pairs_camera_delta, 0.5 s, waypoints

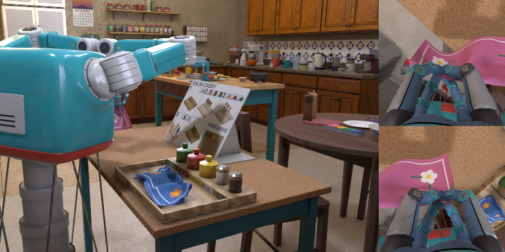R -269 -79 1338, 12 98 16, 39 10 -92, 6, tips 0 -11 121, 8 0 120, 0 9 120, -6 0 119. L -414 -97 1401, -16 95 27, 91 4 41, 4, tips 0 9 121, 9 0 121, 0 -8 120, -7 0 120. Base. Camera 1183, 1 -98 -21

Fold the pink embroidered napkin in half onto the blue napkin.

R: position x=+0 y=+0 z=-1 rotation rx=+0.1 ry=-0.3 rz=+0.0 grip=-6 thumb thumb_x=+0 thumb_y=+16 thumb_z=-11 index index_x=-23 index_y=+0 index_z=-17 middle middle_x=+0 middle_y=-23 middle_z=-17 ring ring_x=+20 ring_y=+0 ring_z=-15 | L: position x=+0 y=+0 z=-1 rotation rx=-0.1 ry=-0.5 rz=+0.3 grip=-4 thumb thumb_x=+0 thumb_y=-16 thumb_z=-10 index index_x=-25 index_y=+0 index_z=-18 middle middle_x=+0 middle_y=+24 middle_z=-18 ring ring_x=+23 ring_y=+0 ring_z=-17 | base forward=+0 left=+0 turn_left=+0.0
